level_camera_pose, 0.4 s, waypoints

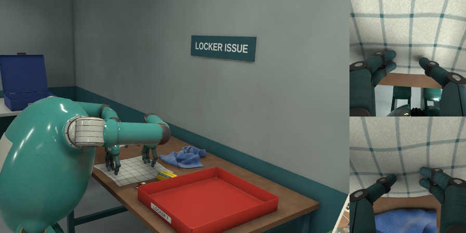R -114 654 1711, -1 100 2, -57 -2 82, 40, tips 0 -29 145, 12 28 146, -12 28 147. L -285 651 1587, -1 100 3, 56 3 -82, 39, tips 0 29 145, 12 -28 147, -12 -28 147. Base. Camera 1472, 1 23 97, 100 -3 0
R472664678499600502443498582040t500500500i500500500m500500500 L429663647499600503556503418039t500500500i500500500m500500500 B500500500

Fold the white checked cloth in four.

R472665678499600502443498582041m500500499 L429665647499600502556503418040
